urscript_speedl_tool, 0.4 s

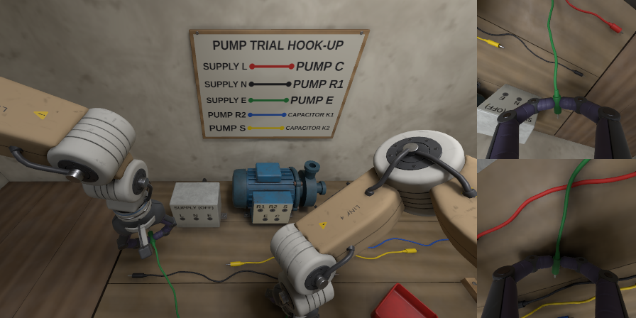R 123 615 163, 6 99 13, -90 0 44, 9, tips 0 -13 130, 0 13 131. L -198 462 257, -7 99 13, -88 0 -48, 5, tips 0 12 130, 0 -10 130. Base. Head 0 40. Camera 1393, 0 64 76, 100 0 0

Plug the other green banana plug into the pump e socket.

speedl(in_tool([0.000, 0.000, 0.000, 0.00, 0.00, 0.00]), a=5) # right
rq_move(255) # right
set_thumb([0.000, 0.023, -0.017]) # right
set_index([0.000, -0.034, -0.026]) # right
speedl(in_tool([0.000, 0.000, 0.000, 0.00, 0.00, 0.00]), a=5) # left
rq_move(255) # left
set_thumb([0.000, 0.000, 0.000]) # left
set_index([0.000, 0.000, 0.000]) # left
set_base([0.000, 0.000, 0.000])
set_head([0.00, 0.00])
